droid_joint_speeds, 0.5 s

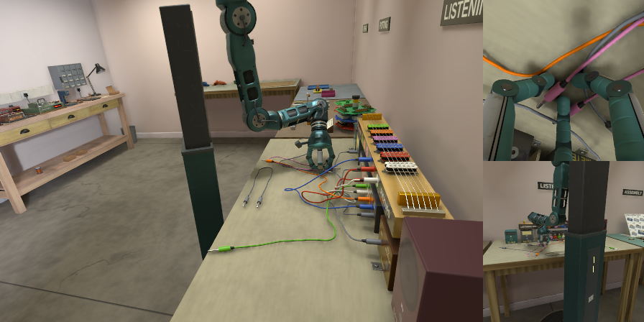R joints -5 0 97 -42 -113 -71, 351 -53 16, 2 -7 -100, 41 91 -6, 28, tips 0 -22 153, 18 11 152, -20 12 152. Torso joints 811. Base. Camera -88 -1029 505, 12 92 -38, 98 -16 -10

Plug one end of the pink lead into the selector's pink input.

[0.00, -0.01, 0.01, 0.00, 0.00, 0.00, 0.88, 0.000, 0.015, 0.000, -0.011, -0.006, 0.001, 0.008, -0.004, 0.000, 0.000, 0.000, 0.000, 0.000]
